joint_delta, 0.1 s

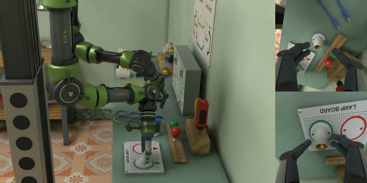R joints -28 -9 88 -35 -100 -60, 352 -148 57, 0 0 -100, 3 100 0, 51, tips 0 -35 145, 12 34 146, -12 34 146. L joints -28 -14 105 -32 -67 -123, 404 110 131, 0 0 -100, 93 37 0, 57, tips 0 38 145, 12 -36 146, -12 -36 146. Torso joints 816. Base. Camera 227 -1395 906, 6 91 -42, 100 -6 1

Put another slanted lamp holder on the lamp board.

R497476573490469459501t500500500i500500500m500500500 L496502490498506506501t500500500i500499500m500499500 B500500500
